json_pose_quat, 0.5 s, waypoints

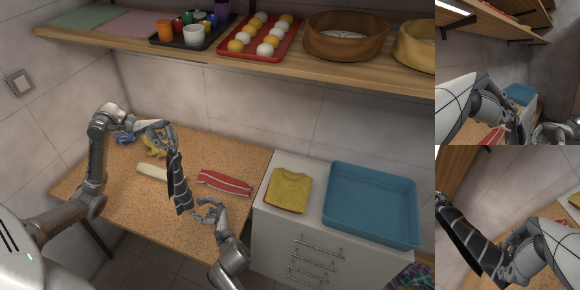R 513 -44 993, 6 98 -20, 100 -6 0, 32, tips 15 27 134, 26 75 136, 7 75 135, -11 44 71. L 579 61 1186, -21 -65 -73, -76 58 -30, 0, tips 17 -42 136, 27 -53 135, 7 -53 137, -11 -46 61. Base. Camera 83 -368 1806, 64 33 -69, 41 -91 -5
{"right": {"position": [0.513, -0.044, 0.993], "rotation": [0.433, -0.563, -0.531, -0.462], "gripper": 0.032, "thumb": [0.015, 0.027, 0.134], "index": [0.026, 0.075, 0.136], "middle": [0.007, 0.075, 0.135], "ring": [-0.011, 0.044, 0.071]}, "left": {"position": [0.579, 0.061, 1.186], "rotation": [0.240, 0.367, -0.855, 0.278], "gripper": 0.000, "thumb": [0.017, -0.042, 0.136], "index": [0.027, -0.053, 0.135], "middle": [0.007, -0.053, 0.137], "ring": [-0.011, -0.046, 0.061]}, "base": [0.000, 0.000, 0.000]}

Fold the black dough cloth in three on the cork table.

{"right": {"position": [0.515, -0.046, 0.993], "rotation": [0.432, -0.566, -0.528, -0.463], "thumb": [0.014, 0.027, 0.134], "ring": [-0.011, 0.043, 0.072]}, "left": {"position": [0.578, 0.061, 1.187], "rotation": [0.231, 0.397, -0.841, 0.286], "thumb": [0.019, -0.055, 0.132], "index": [0.024, -0.046, 0.133], "middle": [0.006, -0.046, 0.133], "ring": [-0.012, -0.047, 0.060]}}
